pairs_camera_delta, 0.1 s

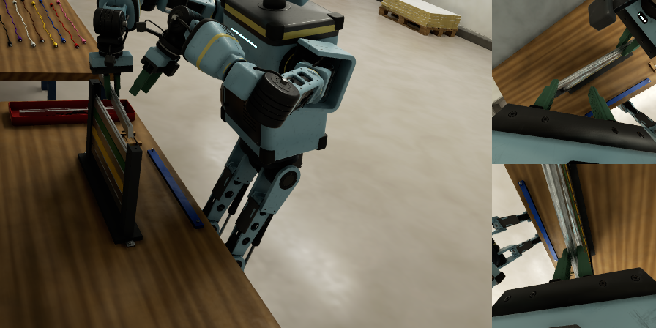R -384 -201 1436, -10 84 53, -91 14 -40, 13. L -272 -194 1289, -61 72 33, 23 -24 94, 58. Base. Camera 946, 20 -85 -49

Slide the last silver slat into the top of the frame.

R: position x=-2 y=+8 z=+5 rotation rx=-1.1 ry=-5.6 rz=+2.2 grip=-13 | L: position x=+11 y=+3 z=-23 rotation rx=+10.4 ry=-8.2 rz=-14.3 | base forward=+0 left=+0 turn_left=+0.0
